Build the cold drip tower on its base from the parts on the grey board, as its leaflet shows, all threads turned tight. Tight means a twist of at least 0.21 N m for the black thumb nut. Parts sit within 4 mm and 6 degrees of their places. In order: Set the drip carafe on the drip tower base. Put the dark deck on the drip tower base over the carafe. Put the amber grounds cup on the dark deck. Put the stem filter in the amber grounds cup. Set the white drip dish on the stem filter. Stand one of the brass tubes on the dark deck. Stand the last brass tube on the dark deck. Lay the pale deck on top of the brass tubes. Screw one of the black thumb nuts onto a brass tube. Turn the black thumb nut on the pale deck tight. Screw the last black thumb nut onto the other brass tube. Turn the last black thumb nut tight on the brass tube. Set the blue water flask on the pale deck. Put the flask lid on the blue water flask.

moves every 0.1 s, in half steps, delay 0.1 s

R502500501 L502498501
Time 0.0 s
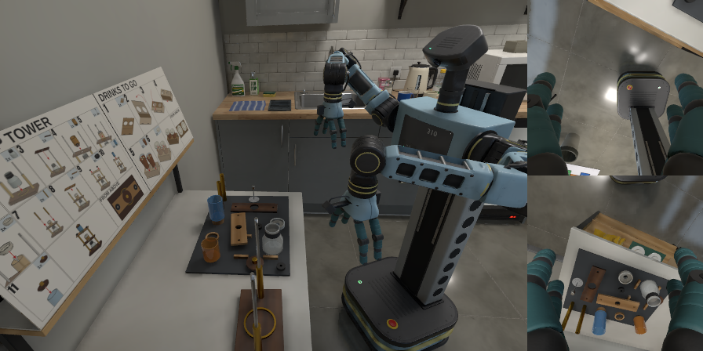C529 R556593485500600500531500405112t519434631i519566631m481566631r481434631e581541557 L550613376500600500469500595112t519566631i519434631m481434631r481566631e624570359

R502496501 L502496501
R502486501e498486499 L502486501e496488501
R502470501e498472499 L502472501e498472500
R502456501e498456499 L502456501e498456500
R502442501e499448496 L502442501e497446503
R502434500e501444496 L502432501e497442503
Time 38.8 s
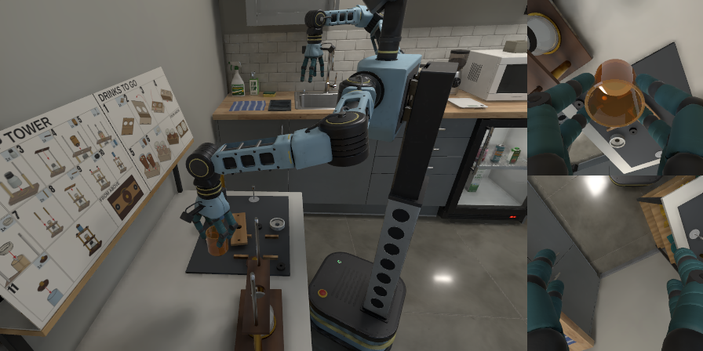C529 R553556571500600500445500416112t519434631i519566631m481566631r481434631e625503597 L465619388499600500420499560038t518527630i519473631m481472631r481528631e539550381

L580474398e578502481
L587488401498506500500e581502484
L590502406e580500489
L588510415e575504494
L576510430
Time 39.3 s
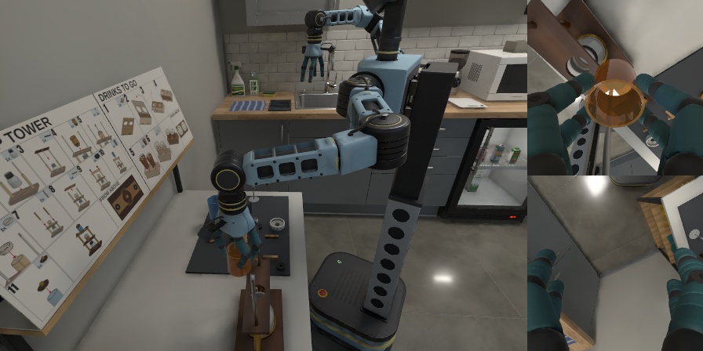C529 R553556571500600500445500416112t519434631i519566631m481566631r481434631e625504597 L482616367499600500425499566038t518527630i519473631m481472631r481528631e556550377

L558508449
L534506469
hold
hold
L504498501
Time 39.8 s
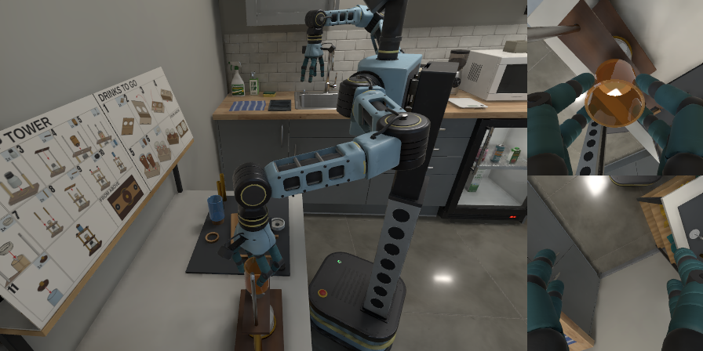C529 R553556571500600500445500416112t519434631i519566631m481566631r481434631e625503597 L491618359499600500425500566038t518527630i519473631m481472631r481528631e565551377

hold
hold
L502500501500500498500
L500504500
L498508500501500498500
L498510500501500498500
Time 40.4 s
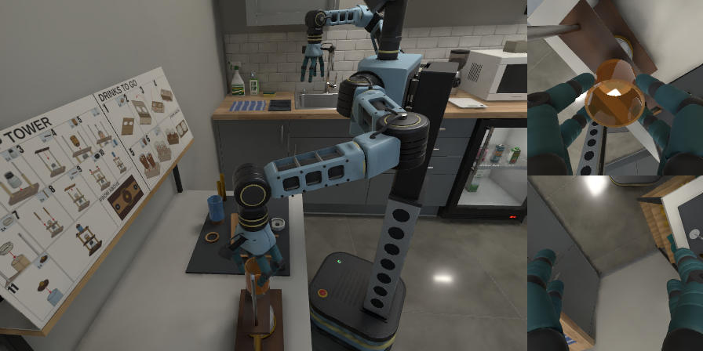C529 R553556571500600500445500416112t519434631i519566631m481566631r481434631e625503597 L491618359500600499425501566038t518527630i519473631m481472631r481528631e565551377

L500510500501500498500
L502510501
L502510501
L502510501
L502510501
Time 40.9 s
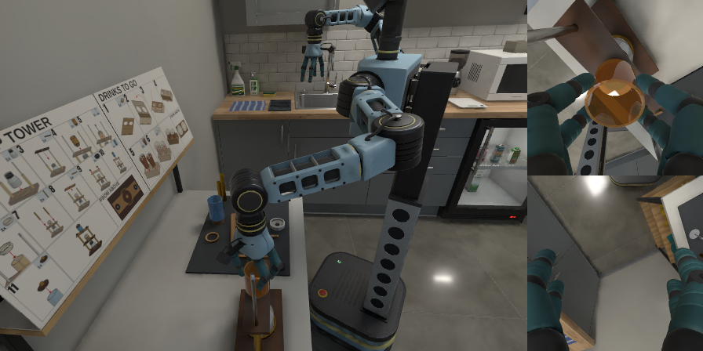C529 R553556571500600500445500416112t519434631i519566631m481566631r481434631e625503597 L491621359502600500425501566038t518527630i519473631m481472631r481528631e563551377

L502510501
L502510500
L502510500
L502510501
L502508501
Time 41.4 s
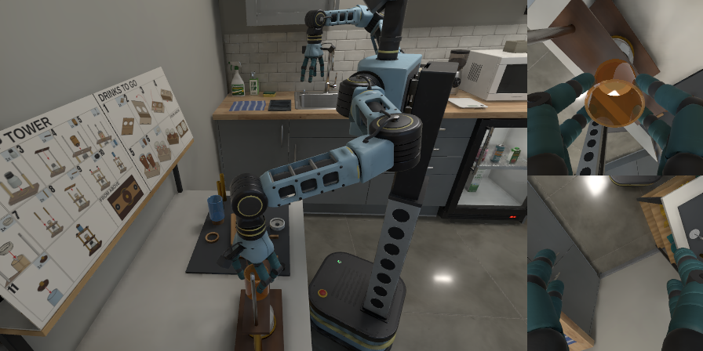C529 R553556571500600500445500416112t519434631i519566631m481566631r481434631e625503597 L491623359502600500425501566038t518527630i519473631m481472631r481528631e562551377

L502506501
hold
hold
L502498500
hold
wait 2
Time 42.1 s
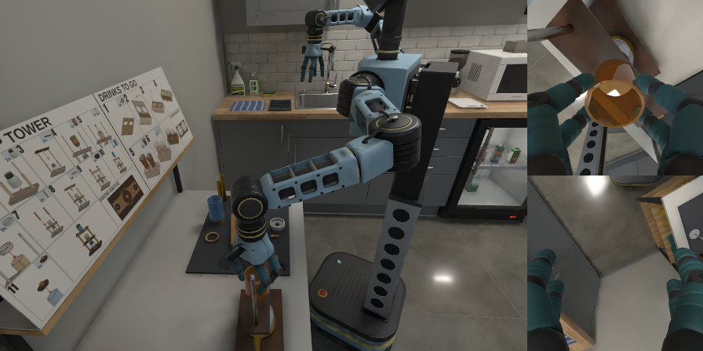C529 R553556571500600500445500416112t519434631i519566631m481566631r481434631e625503597 L491624359502600500425501566038t518527630i519473631m481472631r481528631e562551377

hold
hold
Lt500497500i500507499m500507499r500493499
Lt500499500i500501500m500501500r500499500
Lt500502500i500498500m500498500r500502500
Lt500504500i500496500m500496500r500504500
Lt500508500i500492500m500492500r500508500
Lt500508500i500492500m500492500r500508500
Lt500505500i500495500m500495500r500505500
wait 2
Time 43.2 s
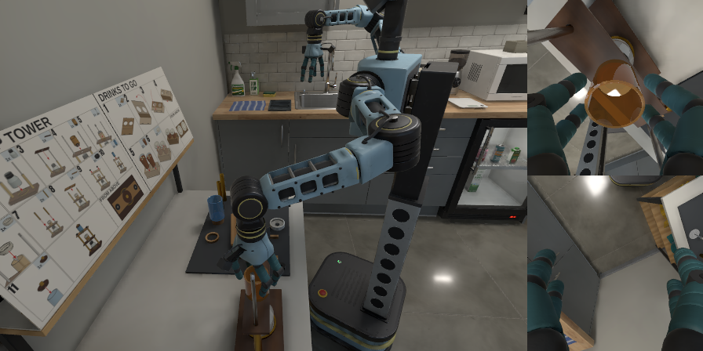C529 R553556571500600500445500416112t519434631i519566631m481566631r481434631e625503597 L491624359502600500425501566056t519536631i519464631m481463631r481536631e562551377

hold
L502488501
L501464504
L491438515
L476418535
L456416556e471486501
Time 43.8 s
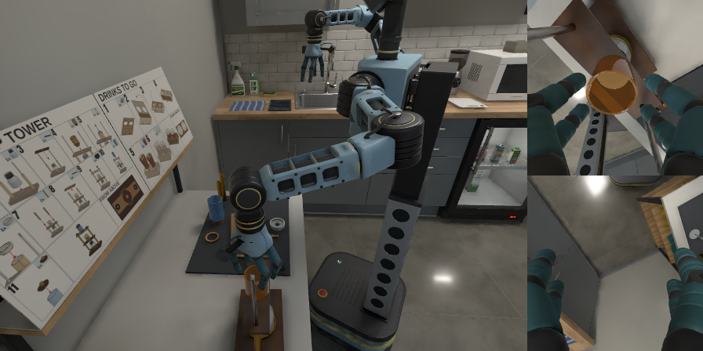C529 R553556570500600500445500416112t519434631i519566631m481566631r481434631e625503597 L490618360501600500425501566056t519536631i519464631m481463631r481536631e563550377

L438426577e455494503
L428442592
L424454601
L430464608
L439470614
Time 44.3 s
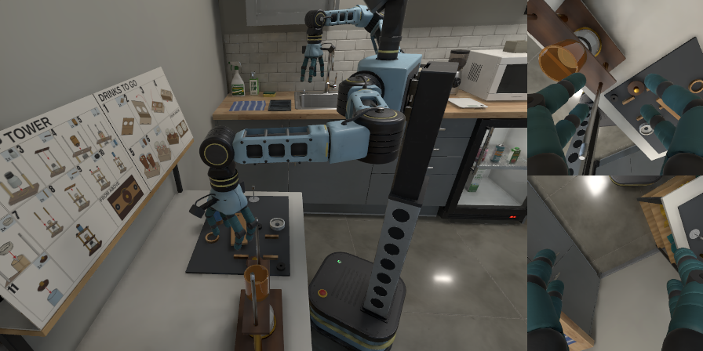C529 R553556571500600500445500416112t519434631i519566631m481566631r481434631e625503597 L476604377502600500425501566056t519536631i519464631m481463631r481536631e553548377

L456480622e442502514
L471488626500500502500e450504514
L489498630e458504512
L503506631e464502513
L514510633e465502515
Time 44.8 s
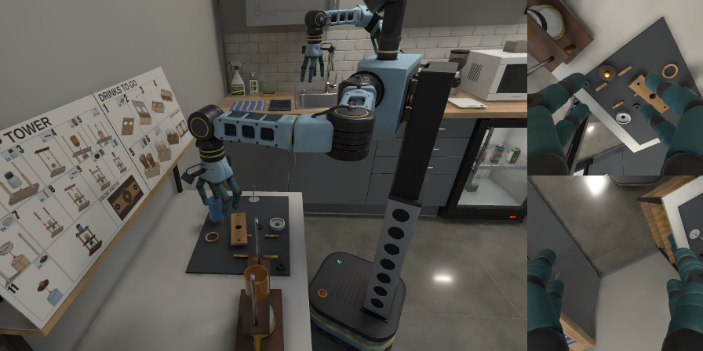C529 R553556571500600500445500416112t519434631i519566631m481566631r481434631e625503597 L467601403501600499425501566056t519536631i519464631m481463631r481536631e540547380

L518512632
L520514633
L520514633
L520516633
L520516631
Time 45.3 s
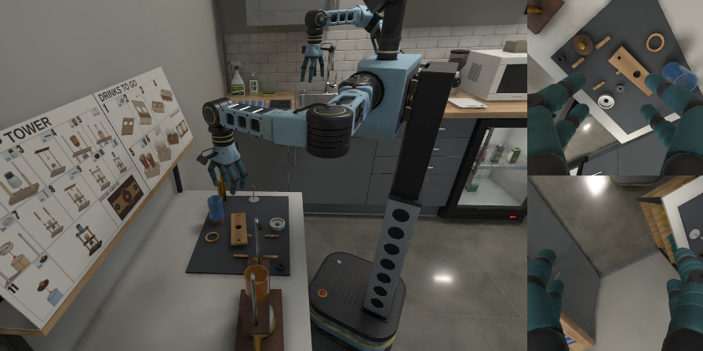C529 R553556571500600500445500416112t519434631i519566631m481566631r481434631e625503597 L470605431501600499425501566056t519536631i519464631m481463631r481536631e531547384

L522520631
L523526628502500501500
L524536626
L527546621
L528558617e435512569
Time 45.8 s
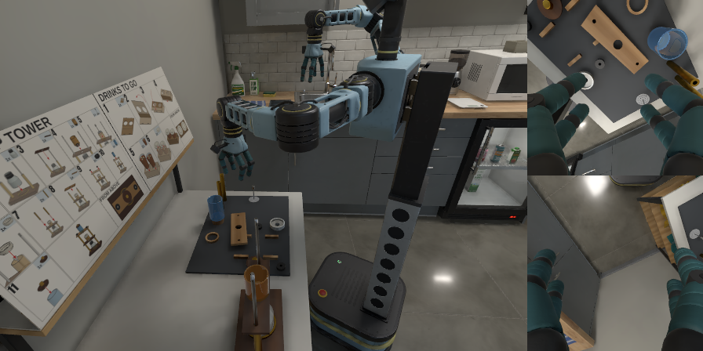C529 R553556571500600500445500416112t519434631i519566631m481566631r481434631e625503597 L474610459501600500425501566056t519536631i519464631m481463631r481536631e517549394

L529568610e440516574
L530574606e443518580
L531578602
L531580602500500502500
L532580599
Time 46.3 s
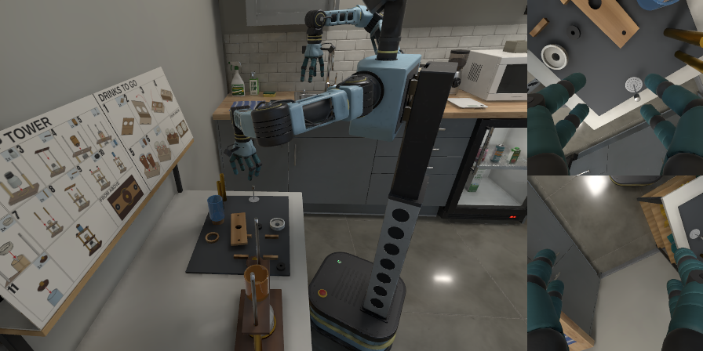C529 R553556571500600500445500416112t519434631i519566631m481566631r481434631e625503597 L479626483501600499425501566056t519536631i519464631m481463631r481536631e504552410

L532580599
L530578598
L528572588
L521558571
L516540548
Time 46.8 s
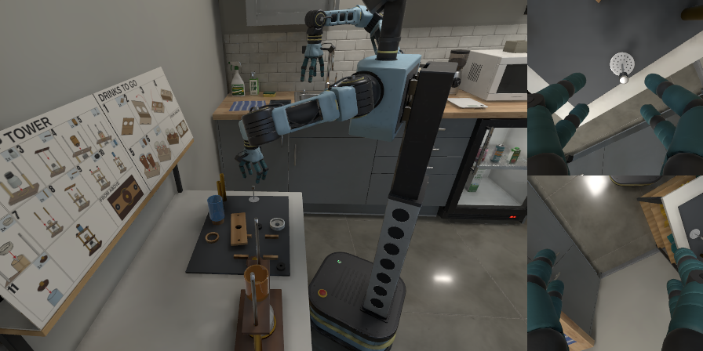C529 R553556571500600500445500416112t519434631i519566631m481566631r481434631e625503597 L485642503501600499425502566056t519536631i519464631m481463631r481536631e497561431

L508520525
hold
hold
hold
hold
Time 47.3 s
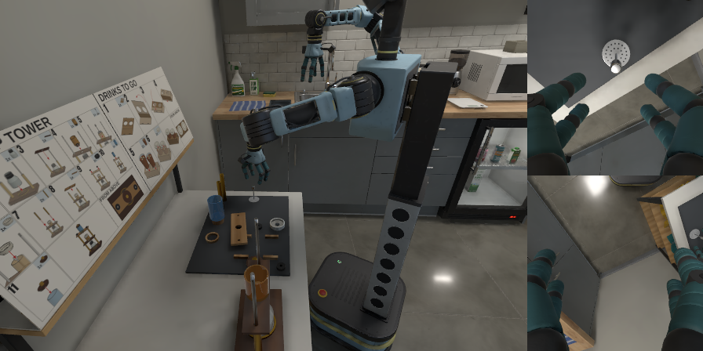C529 R553556571500600500445500416112t519434631i519566631m481566631r481434631e625503597 L487646508500600500425501566056t519536631i519464631m481463631r481536631e496564437

hold
L502500500
hold
L501500498
L500500498
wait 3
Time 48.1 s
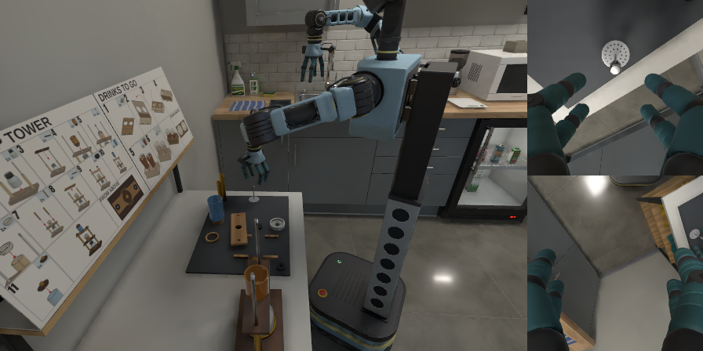C529 R553556571500600500445500416112t519434631i519566631m481566631r481434631e625503597 L486646508500600500425501566056t519536631i519464631m481463631r481536631e496564437

L502506500t500495501i500505500m500505500r500495500
L504514499t500488500i500512500m500512500r500488500
L503522497t500488500i500512500r500488500
L501526498500500502500t500489500i500511500m500512500r500488500
L501526498t500492498i500513497m500513497r500487497
L502526500t500497500i500504500m500505500r500496500
